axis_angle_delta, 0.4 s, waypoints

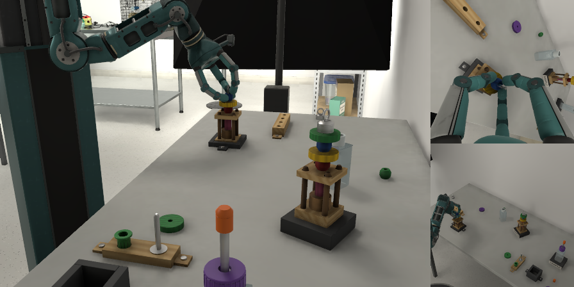R 310 307 135, 60 20 -77, 64 -70 32, 16, tips 0 -21 152, 8 4 147, -17 10 152. Base. Camera 1097 -422 372, -72 62 -33, 66 75 -1

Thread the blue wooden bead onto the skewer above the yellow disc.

position: 0.0 0.0 0.3; gripper: 2.3; thumb: 0.0 -0.4 0.0; index: 0.3 0.2 0.0; middle: -0.3 0.1 -0.1
